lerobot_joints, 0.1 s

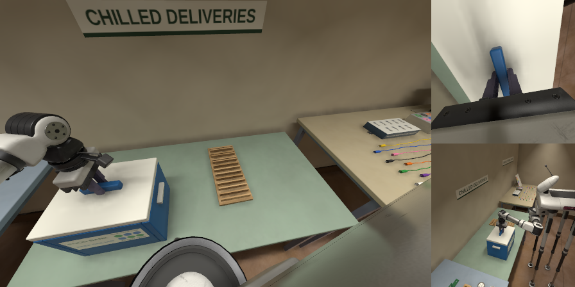R joints -92 103 76 119 72 96 74, 589 205 256, 0 1 -100, -97 22 1, 20. Torso joints 604. Base. Camera 246 -32 659, 66 -28 -70, -39 -92 0
{"j1.pos": -92.0, "j2.pos": 103.4, "j3.pos": 76.3, "j4.pos": 119.0, "j5.pos": 72.0, "j6.pos": 95.6, "j7.pos": 73.5, "grip.pos": 18, "t1.pos": 603.9, "forward.pos": 0.0, "left.pos": 0.0, "turn_left.pos": 0.0}

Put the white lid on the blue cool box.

{"j1.pos": -92.1, "j2.pos": 103.4, "j3.pos": 76.3, "j4.pos": 119.1, "j5.pos": 72.0, "j6.pos": 95.6, "j7.pos": 73.6, "grip.pos": 10, "t1.pos": 604.0, "forward.pos": 0.0, "left.pos": 0.0, "turn_left.pos": 0.0}
